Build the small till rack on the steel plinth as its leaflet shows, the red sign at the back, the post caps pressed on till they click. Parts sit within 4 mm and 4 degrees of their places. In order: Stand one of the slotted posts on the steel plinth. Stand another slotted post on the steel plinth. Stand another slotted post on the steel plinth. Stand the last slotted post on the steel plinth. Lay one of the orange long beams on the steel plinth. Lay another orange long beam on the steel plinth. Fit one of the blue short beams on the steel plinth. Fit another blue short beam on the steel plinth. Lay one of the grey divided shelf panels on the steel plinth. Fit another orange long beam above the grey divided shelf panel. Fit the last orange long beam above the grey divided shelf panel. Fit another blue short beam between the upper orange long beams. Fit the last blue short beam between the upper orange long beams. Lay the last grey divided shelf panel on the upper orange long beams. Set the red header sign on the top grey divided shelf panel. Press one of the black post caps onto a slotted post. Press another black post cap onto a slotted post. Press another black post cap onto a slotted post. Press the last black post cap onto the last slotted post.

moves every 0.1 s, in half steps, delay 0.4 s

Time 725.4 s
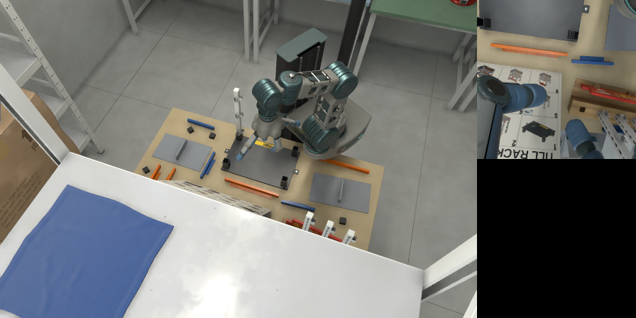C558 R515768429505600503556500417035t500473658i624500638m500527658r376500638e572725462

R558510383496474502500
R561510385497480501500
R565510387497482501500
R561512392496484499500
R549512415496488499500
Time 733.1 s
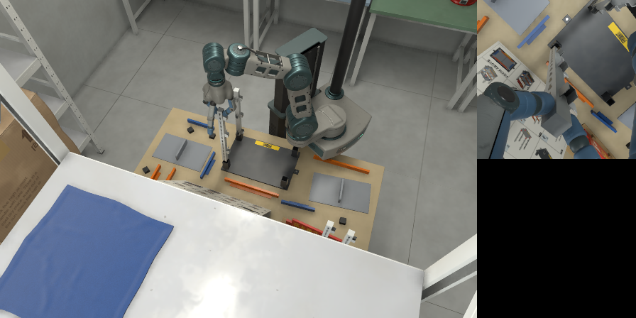C558 R470766467500600500593500464013t500484656i598500656m500516657r403500656e538726474

hold
R500498500
hold
hold
R502502501
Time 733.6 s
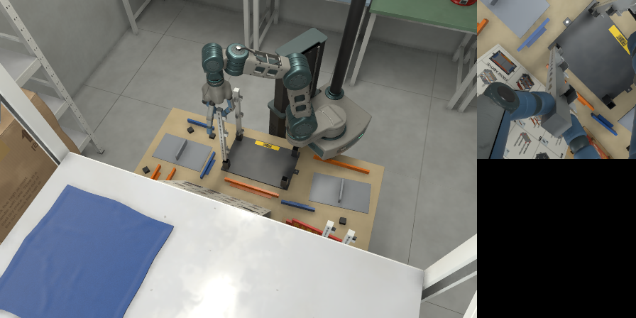C558 R469767468500600500593500464013t500484656i598500656m500516657r403500656e537726475

R503506499
R506508499
R506508499
R504506501
R504506501
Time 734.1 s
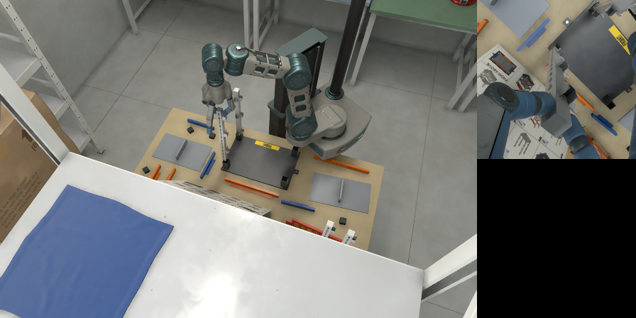C558 R469768468500600500593500464013t500484656i598500656m500516657r403500656e537726475

R503506499
R500508500
R500510500
R500512500
hold
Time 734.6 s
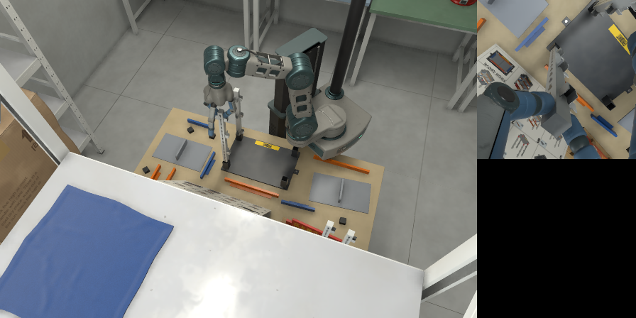C558 R471770468500600500593500464013t500484656i598500656m500516657r403500656e539725474

hold
hold
R498506499
R497512501
R496520502499500497500
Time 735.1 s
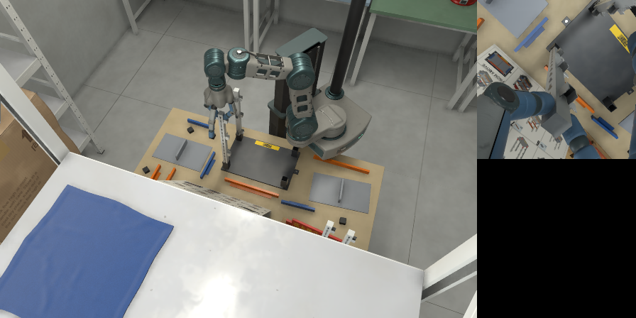C558 R470772468500600500593500464013t500484656i598500656m500516657r403500656e540725474

R496524502
R496530499t500518490
R497530498e498502484
R493524493e494506458
R496520492e497512443
R504520501e505516448
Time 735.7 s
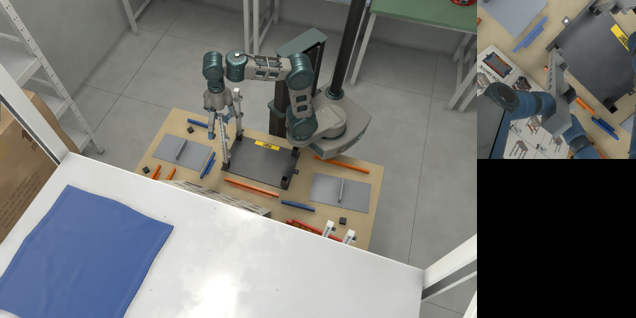C558 R470777469501600499593499464013t500484656i598500656m500516657r403500656e539725474

R507520507e509516468
R504518505e508514481
R501510503
hold
hold
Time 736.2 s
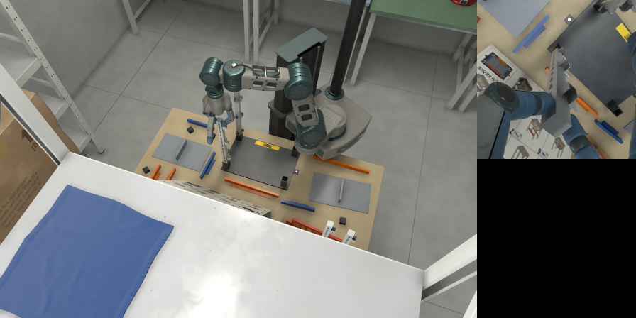C558 R469782468501600499593498464013t500484656i598500656m500516657r403500656e538728464

R500502500
Rt500514493m500475484
Rt500505498m500491496
Rt500499500m500501500
R501500498t500497500m500503500
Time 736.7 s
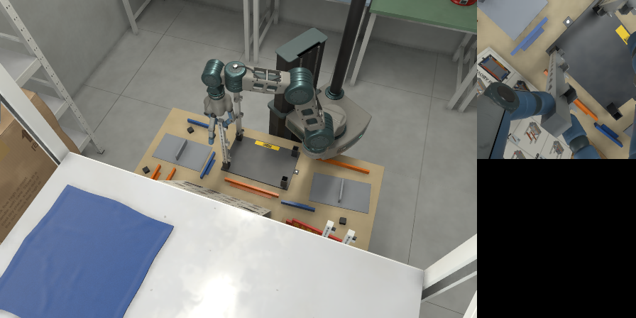C558 R469784469501600499593499464013t500484656i598500656m500516657r403500656e539730462

R501496498t500495500m500505500
R500484500t500491500i513500493m500509500r488500494
R500470500i515500492r482500490
R501458503t500495501i515500491m500505500r484500491
R505452496i514500490r484500489
R525458469i513500490r488500491
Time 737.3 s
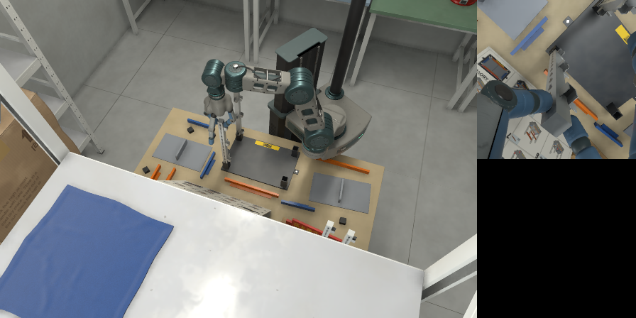C558 R469784468501600499593499464020t500481657i598500656m500520657r403500656e539729462

R551468438i510500492r491500492
R572476413502502501500i506500495
R580478404r497500497
R584482402i501500499
R585486400498500499500
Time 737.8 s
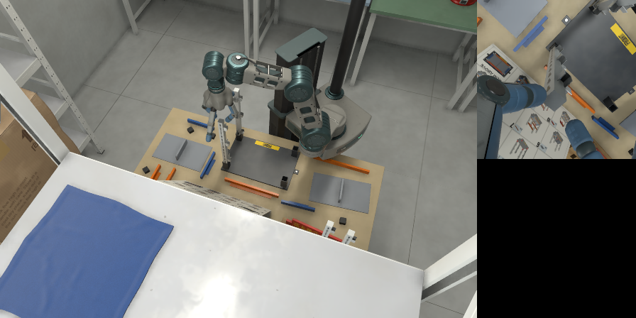C558 R471774466501600499593499464034t500473658i618500643m500527657r382500643e540728463

R585490400498502499500
R584494402
R582498401500502500500
R582502401
R582504401
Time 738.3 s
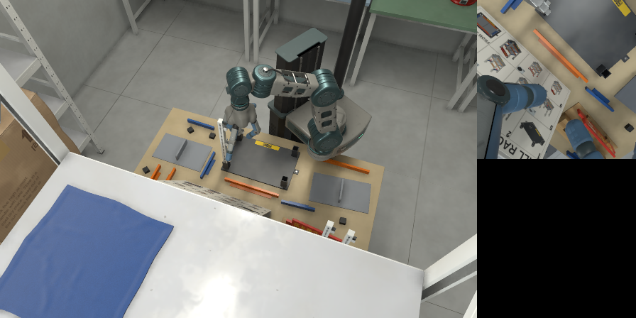C558 R492768441500600500593500463034t500473658i624500638m500527657r376500638e560726455

R581506402498502499500
R578506400498504499500
R576504399498506499500
R576502399498506499500
R576502399498506499500
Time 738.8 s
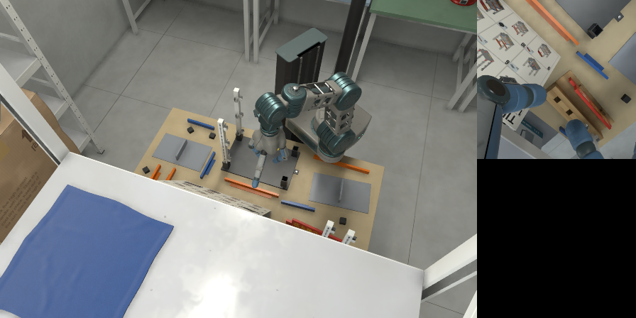C558 R515768414500600501592501461034t500473658i624500638m500527657r376500638e573725450

R579504401498504499500
R584510402498502499500
R587514404498502499500
R585514410498502499500
R568512430
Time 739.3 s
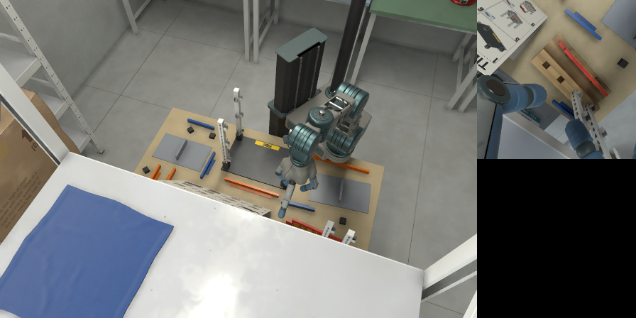C558 R536769387500600501590501456034t500473658i624500638m500527657r376500638e578727441

R545510453
R523506477
hold
hold
hold
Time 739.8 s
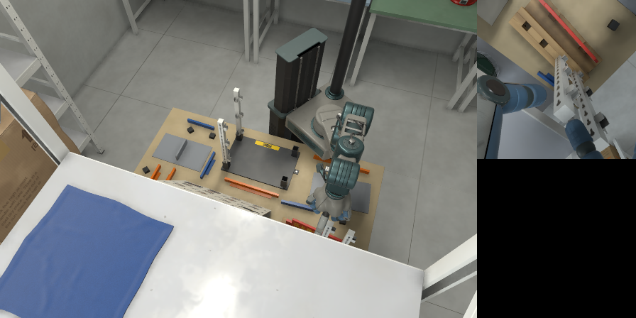C558 R558772363500600501589501454034t500473658i624500638m500527657r376500638e581732426

R498500499500502500500
R498502499
R499520502
R499538502
R500542500
